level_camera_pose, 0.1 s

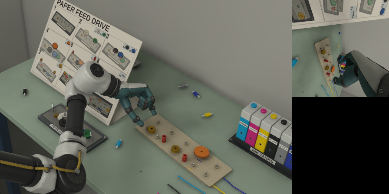R 45 919 1035, 58 69 -43, 57 3 82, 32, tips 15 14 124, 15 79 126, 7 43 74, -10 41 66, -21 39 60. Base. Camera 1042, 3 63 78, 100 -5 0
R511730509558569457557503582032t500500500i500500500m500500500r500500500l500500500 B500500500

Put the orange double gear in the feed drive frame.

R525731505559569460555502584032l500500499
